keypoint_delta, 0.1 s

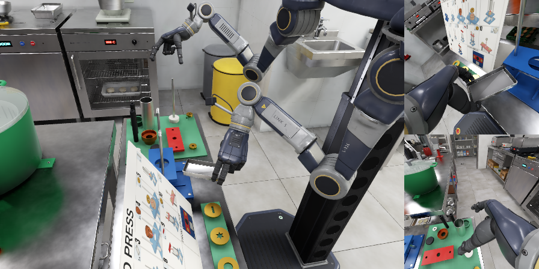R -125 361 992, -16 79 -59, -96 0 27, 96, tips 15 -12 123, 24 105 124, 6 106 125, -10 40 66, -21 39 60. L 71 537 558, -17 98 7, 23 -3 97, 52, tips 15 -12 124, 24 -79 125, 6 -79 125, -10 -43 56, -22 -42 50. Base. Camera 643, 2 59 81, 100 -4 0

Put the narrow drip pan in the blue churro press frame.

R500500500t500500500i499500500m500500500r499499501l500500500 L503513525490502482506500509t502476496i499513498m500511498r500500500l501501500 B500500500
